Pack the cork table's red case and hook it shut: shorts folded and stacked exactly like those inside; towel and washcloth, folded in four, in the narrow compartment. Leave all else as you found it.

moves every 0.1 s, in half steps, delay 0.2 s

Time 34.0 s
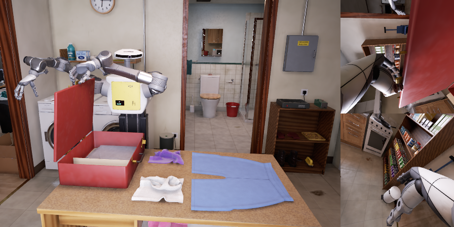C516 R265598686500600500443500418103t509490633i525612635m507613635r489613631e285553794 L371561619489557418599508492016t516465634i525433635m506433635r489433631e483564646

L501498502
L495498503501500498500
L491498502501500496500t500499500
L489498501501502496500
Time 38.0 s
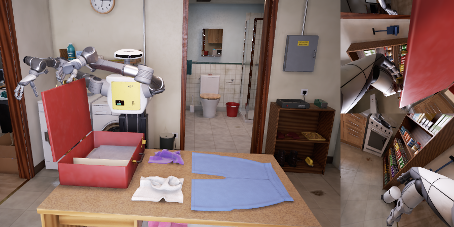C516 R266597686500600500443500418103t509490633i525612635m507613635r489613631e285553794 L355561620498557418599490491016t516466635i525433635m506433635r489433631e463554650

L490500506499500498500t501496498
L488500505499500496500
L489500503499500496500
L491500504499500496500t501496499
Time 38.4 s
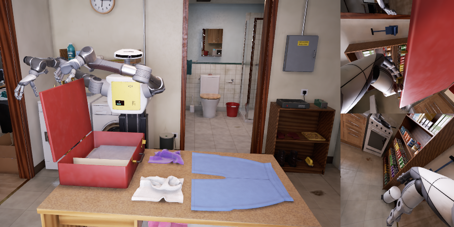C516 R266597686500600500443500418103t509490633i525612635m507613635r489613631e285553794 L352561621500557418599487491016t516465634i525433635m506433635r489433631e459553651

L490500506
L490500506499502498500
L489500503499500496500t501496500
L491500504t501497500
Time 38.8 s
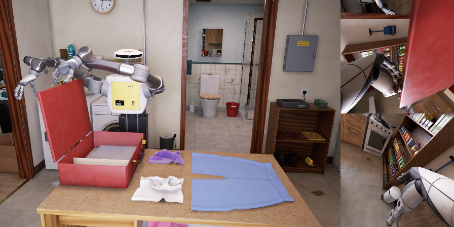C516 R266597686500600500443500418103t509490633i525612635m507613635r489613631e285553794 L349561621501556417598485491015t516465634i525433635m506433635r489433631e456552652

L488500505501500496500
L489500503
L491500504499500496500
L491500504
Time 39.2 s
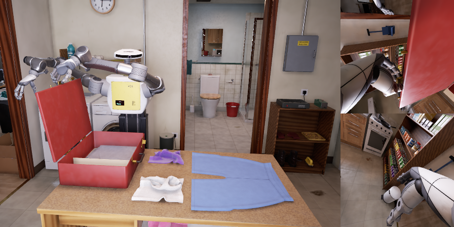C516 R266597686500600500443500418103t509490633i525612635m507613635r489613631e285553794 L347562621503557418598482491015t516465634i525433635m506433635r489433631e454551653

L491500504499500498500
L488502505499502498500
L489502503499500496500
L491502504499500496500
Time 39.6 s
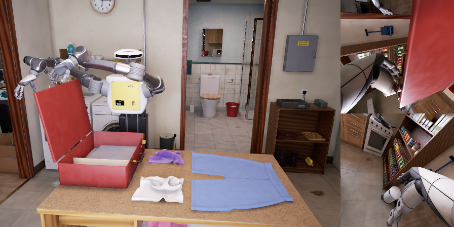C516 R266597686500600500443500418103t509490633i525612635m507613635r489613631e285553794 L345562621504556417598480491015t516465634i525433635m506433635r489433631e451551654

L491500504499500496500t500498500
L491502504
L491502504501500498500
L491502504499500496500
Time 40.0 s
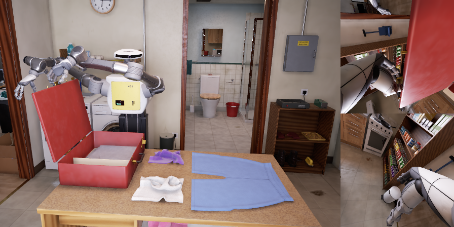C516 R266597686500600500443500418103t509490633i525612635m507613635r489613631e285553794 L342563621506556417597476491016t516466635i525433635m506433635r489433631e447550656

L489500503t501496499
L487502503499500496500
L487502503t501493498
L487502503501502496500t502491498
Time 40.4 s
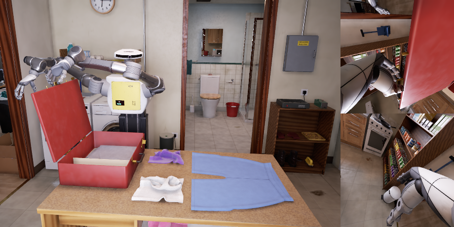C516 R266597686500600500443500418103t509490633i525612635m507613635r489613631e285553794 L340563622508555417596474492021t515470635i525433635m506433635r489433631e444550658

L486504505499502496500t502489497
L506498502499500502500t502488497
Lt502488497
Lt502488497
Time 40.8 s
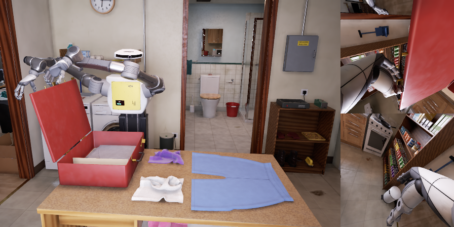C516 R266597686500600500443500418103t509490633i525612635m507613635r489613631e285553794 L338564622509555417596472492020t515469635i525433635m506433635r489433631e442549658

Lt502488497
Lt502487497
hold
L495500505499502502500t502492497i500496500m500496500r500495500
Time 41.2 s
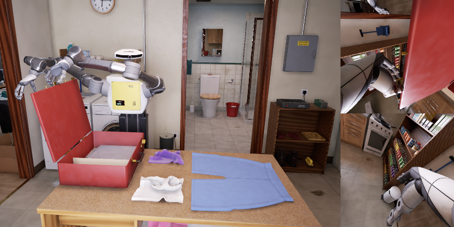C516 R266597686500600500443500418103t509490633i525612635m507613635r489613631e285553794 L340563621508555417596473492018t515468634i525433635m506433635r489433631e443550658

L492500506501502504500t501497498i500492500m500492500r500492500
L490502508t500500498i500492500m500492500r500492500
Lt501498498
L494492507t501493498i500499500m500499500r500499500
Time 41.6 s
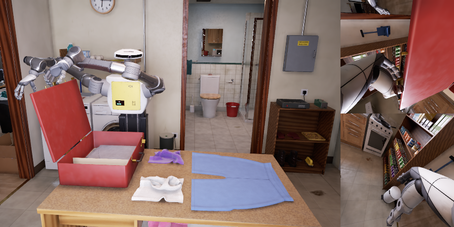C516 R266597686500600500443500418103t509490633i525612635m507613635r489613631e285553794 L338564622507556417596475491030t515473634i525426635m506426635r489426631e443550658

L492476506t501493498i500499500m500499500r500498500
L488462505t501493498i500498500m500498500r500498500
L486458506499500502500r500498500
L486460506t501494499i500498500m500498500r500498500
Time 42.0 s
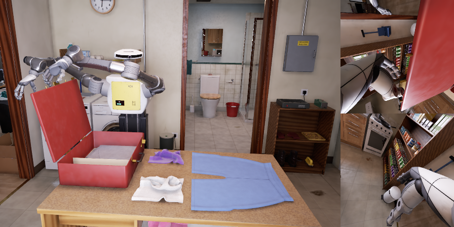C516 R266597686500600500443500418103t509490633i525612635m507613635r489613631e285553794 L337560622507556417596475491036t514476634i525424635m506424635r489423631e441548659

L491460504t499504501i500498500
L508468502503496503500t499507502i500498500m500498500r500498500
L531486502512490508500t499507501
L548498501520484512500t499505501i500498500m500498500r500498500
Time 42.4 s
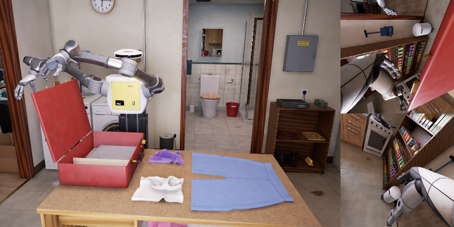C516 R265597686500600500443500418103t509490633i525612635m507613635r489613631e285553794 L334553623507557418597476492036t515474633i525421635m506421636r489421631e438545663

L554504500523480513500r500499500
L552504500523480513500t500502500i500498500m500498500r500498500
L549504501522480512500i500499500r500499500
L552504500522480510500t500502500i500499500m500498500r500498500
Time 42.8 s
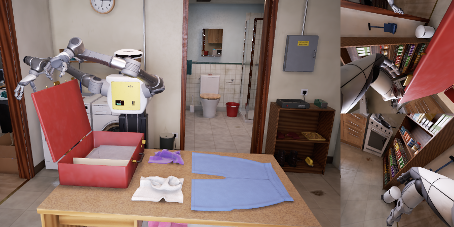C516 R266597686500600500443500418103t509490633i525612635m507613635r489613631e285553794 L344554623511569428599485501044t514479634i525419635m506419636r489419631e445546659

L552504500524480511500i500499500r500499500e535504487
L552504500523480513500t500502500i500498500r500498500
L556506499524480511500i500503500m500499500r500499500
L557510497524480511500t500502500m500498500r500498500
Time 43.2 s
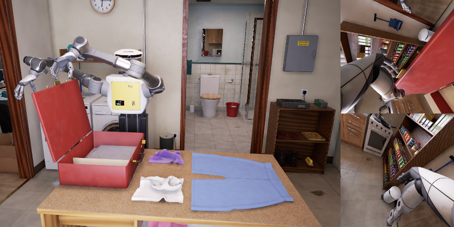C516 R265597686500600500443500418103t509490633i525612635m507613635r489613631e285553794 L354555623513580442599493513050t513481634i524412636m506417636r489417631e453547655

L557514497525480509500t500501500i501507500m500499500r500499500
L557518495525480509500t500502500m500498500r500498500
L555522495525482507500i502511500m500499500r500499500
L556526493526482505500t500502500m500498500r500498500
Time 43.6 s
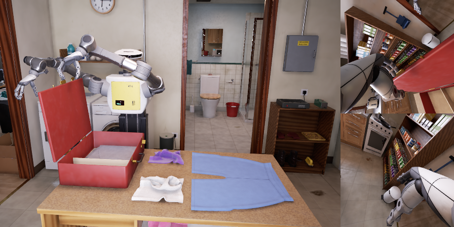C516 R266597686500600500443500418103t509490633i525612635m507613635r489613631e285553794 L363555624511589455597500524054t513482634i522408635m506416636r489415631e459549653

L556530493526480503500i504513500r500499500
L556534493528480504500t500502500i503513500r500498500
L555536495529480502500t500501500i504513500m500499500
L555538495529482502500t500502500i504511500m500498500r500498500
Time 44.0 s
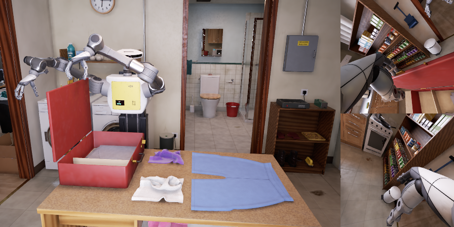C516 R266597686500600500443500418103t509490633i525612635m507613635r489613631e285553793 L374556624505596473592506538056t513484634i522410635m506414635r489413631e471554649

L553538496529482502500i503511500m501494502
L552536498529482502500t500502500i501508500m502490504r500498500
L552536500528482504500i500506500m502489504r500499500
L556548499524482503500m503488505
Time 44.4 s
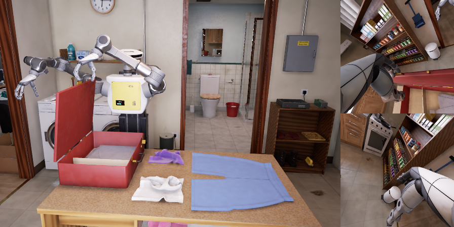C516 R266597686500600500443500418103t509490633i525612635m507613635r489613631e285553793 L385558623500599489586506552053t513486634i528415636m505420631r489411631e481558648

L566566495518480497500i499505499m503487505
L572584493512478493500i499504499m503487506e569540498
L573596491511480491500i499502500m504484508
L569604492511480491500i498500500m504481510
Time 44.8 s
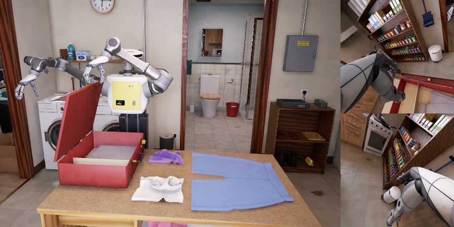C516 R266597687500600500443500418103t509490633i525612635m507613635r489613631e285553793 L400562622495600495576507565051t512487634i528417635m505421628r489411631e495563647

L562610492513480489500i497497500m505477511
L556612493513482489500i498495500
R490506497 L480492499500504500500t500497500i499498500m505473513r500503500 B500500500
Lm506472511
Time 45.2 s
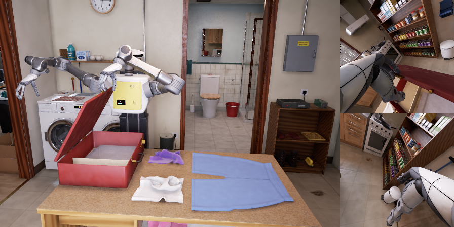C516 R267596686500600500443500418103t509490633i525612635m507613635r489613631e285553793 L417575620496600495563506578048t512487634i525415635m506430627r489411631e511571650

Lm502488502
Lm497507498
L513496506m496511497
L512498503500500500500m497510497
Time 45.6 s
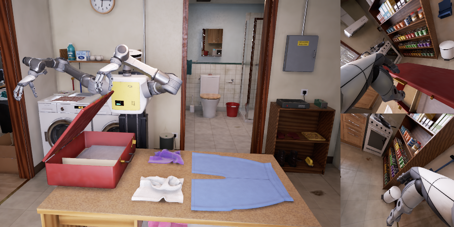C516 R265598686501600500443500418103t509490633i525612635m507613635r489613631e285553794 L409570620495600494567508574059t513484634i525415635m509404638r489414631e506568649

L508498502t500503500i500497500m499502499r500497500
L516490502m500499500
L531482502
L543478503
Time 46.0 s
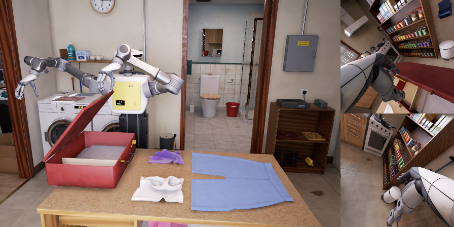C516 R266597686500600500443500418103t509490633i525612635m507613635r489613631e285553794 L412569620495600494567508574056t513486634i525413635m506413635r489412631e507568649

R505496504 L545478504
L541480503
L534488503503498503500t500498500r500502500
L532494505508494510500t500493500i500503500m500502500
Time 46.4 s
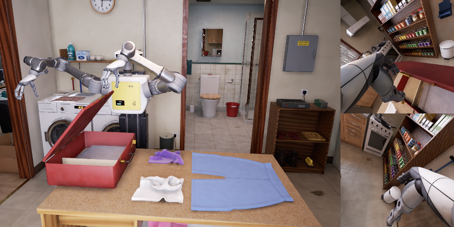C516 R266597686500600500443500418103t509490633i525612635m507613635r489613631e285553794 L420565620495600494567508574059t512487634i525412635m507412635r489411631e513566652

L529502506514490518500t500497500i500502500r500502500
L529506508514488523500t500497500i500502500r500503500
L529508508516486523500t501488498i500507499m500504499r500505500
L527508507516486523500t500499500i500502500m500502500r500502500
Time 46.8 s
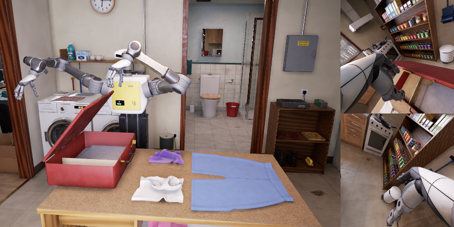C516 R266597686500600500443500418103t509490633i525612635m507613635r489613631e285553794 L425565621484599501561509579053t513483634i525414635m507413635r489414631e520570654

L525510507516488523500t500499500i500503500m500505500r500504500
L525510509514488523500i500499501m500501501
L526510509514488523500t501489499i500506500m500502500r500504500
L529510508514486523500t500501500i500500501r500501500
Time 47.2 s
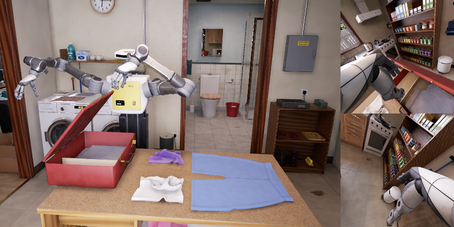C516 R266597686500600500443500418103t509490633i525612635m507613635r489613631e285553794 L429567622468594509552510585044t514479634i525418635m507418635r489419631e528577657

L527512507516488523500t500500501i500502500m500504500r500504500
L526512509516488523500t500501501i500504500m500505500r500504500
L525512509516488523500t501496500i500506500m500505500r500505500
L525512509514486523500t501496500i500505500m500505500
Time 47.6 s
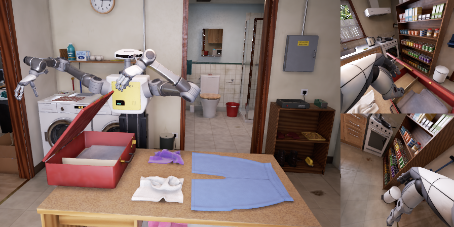C516 R266597686500600500443500418103t509490633i525612635m507613635r489613631e285553794 L434569624452586515543508590038t514476634i525421636m507421635r489423631e535584661

L526510509514488523500t501495500i500505500m500505500r500504500
L526510509514488523500t500498500i500502500m500502500
L525512509516488523500t501487497i499508498m500504499r500505500
L518518509516488523500t500500499i500501500m500501500r500501500
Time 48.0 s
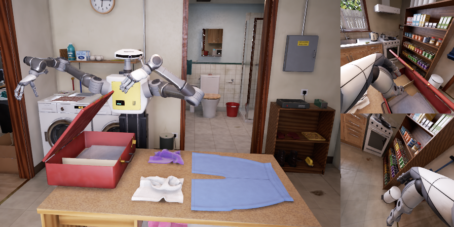C516 R266597686500600500443500418103t509490633i525612635m507613635r489613631e285553794 L438570626437575519533504594027t515471634i525428636m507427635r489428631e543591667

L508524508514488525500t500499500i500503500m500504500r500503500
L495532509508486525500t500501502i501502501m500504501r500503500
L485540510505486526500t500499501i500504500m500505500r500504500
L476546512503486528500t500497500i500503500m500504500
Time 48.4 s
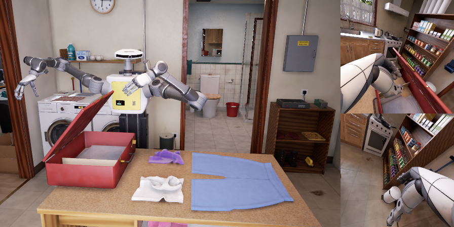C516 R266597686500600500443500418103t509490633i525612635m507613635r489613631e285553794 L439575627423561518524500597019t516467634i525432635m507431635r489431632e547601672

L470552512502486530500t501490497i499506498m500504499r500503500
L468552512500486529500t500499500i500501500m500501500r500501500
L466552511503486528500t500499501i500502501m500503500r500503500
L466552511503486528500t500500501
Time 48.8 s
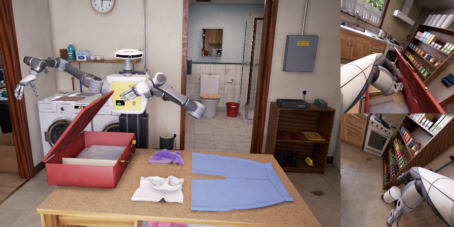C516 R266597686500600500443500418103t509490633i525612635m507613635r489613631e285553793 L432584629411545511513503599008t517461633i524437634m507436635r489435632e545620676

L465552513502486530500t501492498i500504498m500503499r500504500
L468552512502486530500t500500501i500502499m500501500r500501500
L466550511503484528500t500499501i500504500m500503500r500504500
L466542511501484527500t500499501i500502501m500504501r500506500
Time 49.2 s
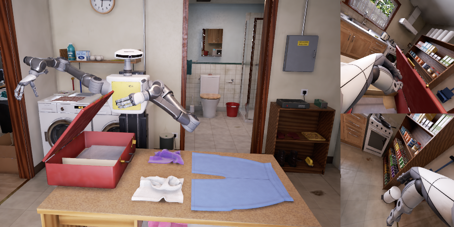C516 R266597686500600500443500418103t509490633i525612635m507613635r489613631e285553793 L426593630404528503504503600003t517458633i524440634m507438635r489438632e537638679

L468530512502488523500t501495500i500504500m500505500
L471514508500494515500t501495500i500504500m500505500
L472498505t501490497i499505499m500503499
L474484503t503476490i498513495m499507497r500501500
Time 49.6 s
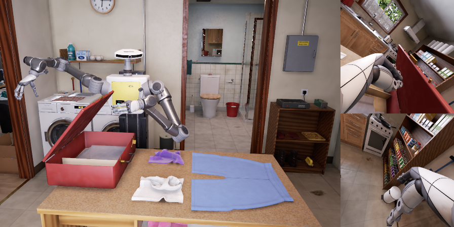C516 R266598686500600500443500418103t509490633i525612635m507613635r489613631e285553793 L419600631401511494495501600000t517457635i525443635m507443635r489444632e520660688

L474478503t504467483i496519491m499509495
L474476505t502478490i497514494m500506497
L478478504t502489495i497509496m500502499
L489486503t500499499i498504499m500498501
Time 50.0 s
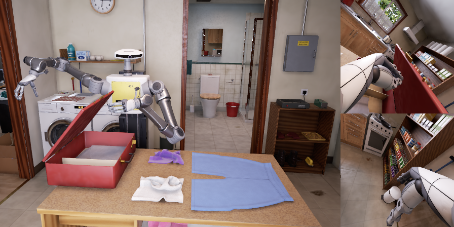C516 R266598686500600500443500418103t509490633i525612635m507613635r489613631e285553793 L412597632401510494494501600000t519450633i526443636m506448633r489445632e511662684

Lt500502500i499502499m500497501
L503498503
hold
L495494503m500499501
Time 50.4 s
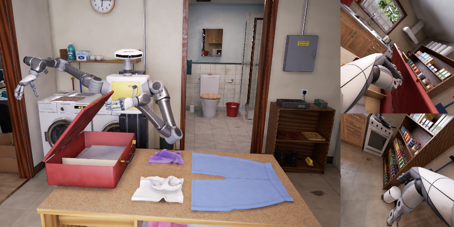C516 R266597686500600500443500418103t509490633i525612635m507613635r489613631e285553793 L410595632401510494494501600000t518453633i526443636m506446634r489445632e509661682

L474484503
L458474503
L453466504
L453464506
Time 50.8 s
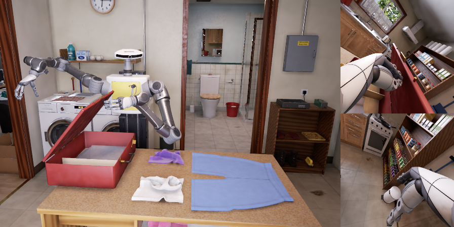C516 R266597686500600500443500418103t509490633i525612635m507613635r489613631e285553793 L406592632401510494494501600000t518454633i525444635m506446635r489445632e503660679

L455466506i500501500
L455466506
L452468508e450474470
L452470508e450474472
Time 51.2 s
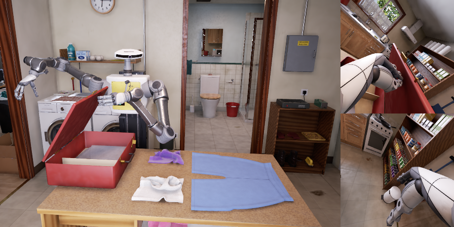C516 R266597686500600500443500418103t509490633i525612635m507613635r489613631e285553793 L396586633401510494494501600000t518455634i525444635m506446635r489445632e493656672

L452472508t500498499e449476475
L452474508e446478479
L450474507e452474478
L450476507e468464473
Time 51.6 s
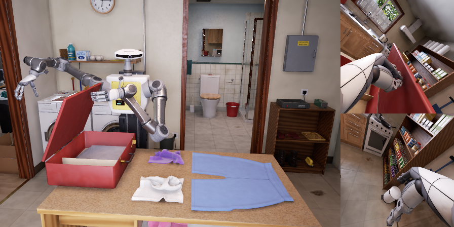C516 R266597686500600500443500418103t509490633i525612635m507613635r489613631e285553794 L386581634401510494494501600000t518455633i525444635m506446635r489445632e482651666

L450478507e475460470
L450480507e472462474
L448482506e473462476
L448486508e480456474
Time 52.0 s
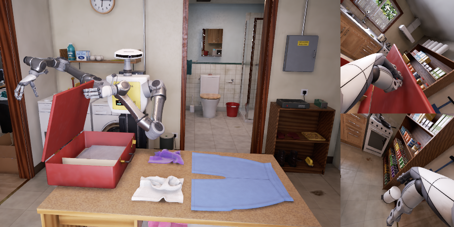C516 R266597686500600500443500418103t509490633i525612635m507613635r489613631e285553794 L376577634401510494494501600000t518455633i525444635m506446635r489445632e476644661

L448488506e485452473
L448490506e485450473
L448490506e482450476
L448492508e476456481
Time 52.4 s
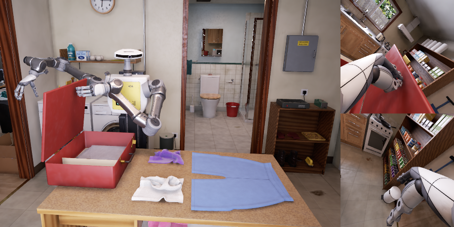C516 R266597686500600500443500418103t509490633i525612635m507613635r489613631e285553794 L366575635401510494494501600000t518455633i525444635m506446635r489445632e474637657

L446494508t502488496i499506498m500503499e463470490
L446496508t505475489i497514493m500507496e455484498
L448498506t507467482i495520490m500510495e451490503
L456500509t507467481i494521489m499509494e459494505
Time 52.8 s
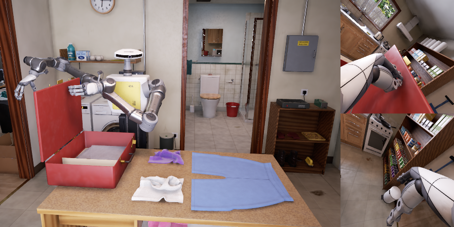C516 R266598686500600500443500418103t509490633i525612635m507613635r489613631e285553794 L353574636401510494494501600000t518451632i527444635m506447635r489445632e466628653

L476500506t507467480i493523489m499509495e476496504
Li494525487
Lt504468480i494527486m500503498
Lt504470482i493526487
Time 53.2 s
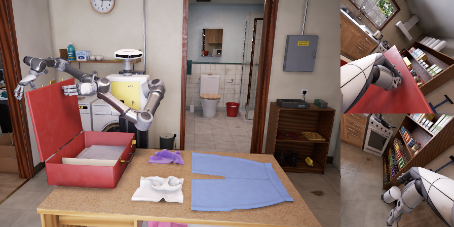C516 R266597686500600500443500418103t509490633i525612635m507613635r489613631e285553794 L347574637401510494494501600000t519446631i526441636m506454631r489445632e461627654

Lt504469481i493526487
L497498503t506475485i494522490m500501500
L480500505499498502500t504483490i495518492m500499501
L467502505t502491494i498514495m500497502
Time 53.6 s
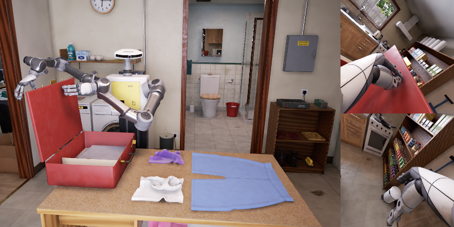C516 R266597686500600500443500418103t509490633i525612635m507613635r489613631e285553794 L347574637401510494494501600000t519446631i526440637m506454630r489445632e461627654

L461502506t500499498i498509497m500495503
L465502507t499507501i497502500m500493504e472492505
L472504505t499506501i498502500e479492502
L479504502i499502500
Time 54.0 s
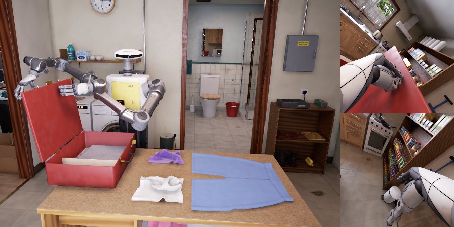C516 R266598686500600500443500418103t509490633i525612635m507613635r489613631e285553794 L340574638401509493493502600000t519450631i527442636m506452632r489445632e455627655

hold
L497500503
hold
hold
